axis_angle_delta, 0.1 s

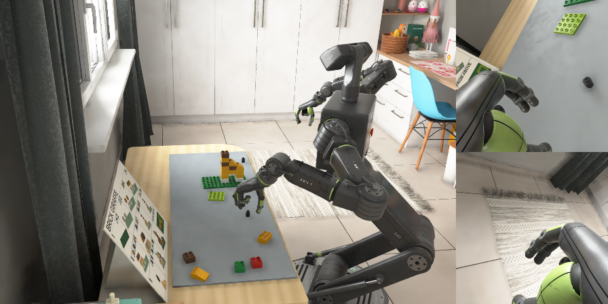R 299 -556 91, 0 2 -100, 97 -24 0, 50, tips 15 14 124, 24 79 125, 6 79 126, -10 40 66, -21 39 60. L 256 415 110, -1 -1 -100, -99 17 0, 49, tips 15 -15 125, 23 -79 125, 6 -79 125, -10 -40 66, -21 -39 59. Base. Camera -180 1697 911, 34 -85 -40, -92 -38 1

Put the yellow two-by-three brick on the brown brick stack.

right position: 0.0 0.0 0.0; gripper: 4.9; thumb: 0.0 0.0 0.0; index: 0.0 0.0 0.0; middle: 0.0 0.0 0.0; ring: 0.0 0.0 0.0; little: 0.0 0.0 0.0
left position: -4.1 1.3 -2.7; rotation: 0.57 0.78 -0.26 0.3; gripper: 4.9; thumb: 0.0 0.0 0.0; index: 0.0 0.1 0.0; middle: 0.0 0.0 0.0; ring: 0.0 0.0 0.0; little: 0.0 0.0 -0.1
base: 0.0 0.0 0.0
